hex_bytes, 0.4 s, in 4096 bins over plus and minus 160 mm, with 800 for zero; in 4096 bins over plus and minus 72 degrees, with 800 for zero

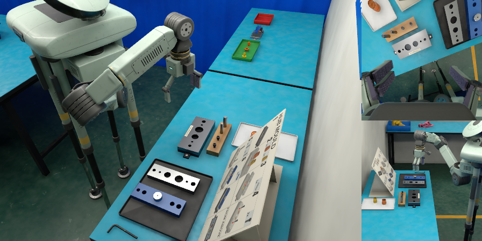R -20 571 810, 0 100 0, -75 0 -66, 120. Base. Camera 1620, -3 65 76, 100 4 0

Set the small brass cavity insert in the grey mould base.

89777A8078008008085577FF7FB800
